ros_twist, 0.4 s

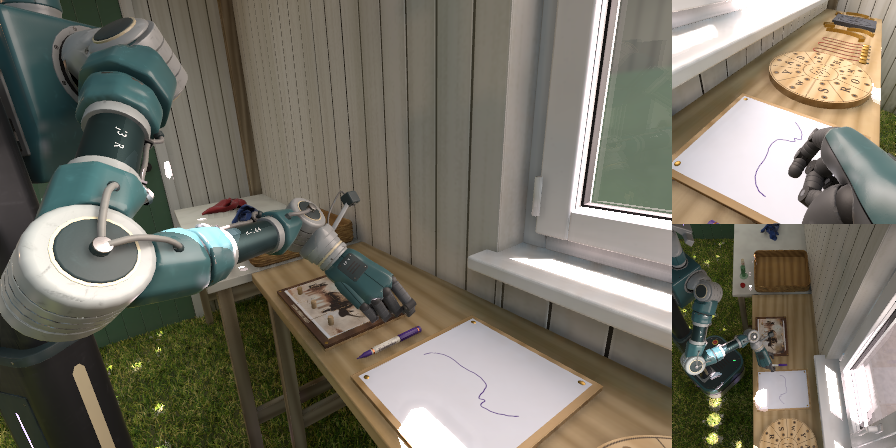R 139 -512 97, 37 -33 -87, -63 -78 3, 27, tips 17 18 106, 17 77 107, 7 43 74, -9 40 66, -21 39 60. Base. Camera -377 -584 422, 91 29 -30, 28 -96 -9

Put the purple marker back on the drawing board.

finished: true
